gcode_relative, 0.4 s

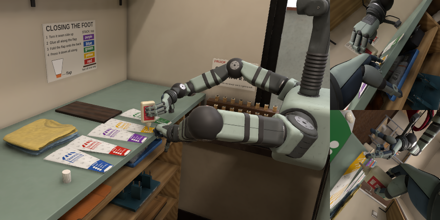R 624 74 880, 70 67 -25, -69 73 2, 23, tips 12 18 105, 17 54 106, 3 53 105, -11 52 103. L 553 96 783, 45 -24 -86, -75 42 -51, 61, tips 12 10 103, 12 -90 103, 5 -37 63, -9 -34 55. Base. Camera 78 1109 1331, 39 -85 -35, -90 -43 4

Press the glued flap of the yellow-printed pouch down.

T1 G91 G1 X0.0 Y0.0 Z0.0 A0.0 B0.0 C0.0 S8.1
T2 G91 G1 X-0.9 Y-0.2 Z10.5 A0.0 B0.0 C0.0 S60.6
